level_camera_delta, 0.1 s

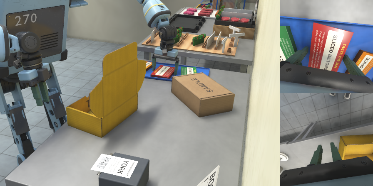R -330 528 1010, 18 98 -11, 36 4 93, 26. L 143 642 1587, -2 100 2, -92 -2 40, 110. Base. Camera 659, 1 44 90, 100 -2 0

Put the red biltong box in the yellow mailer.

R500500500 L500500500500500500489 B500500500
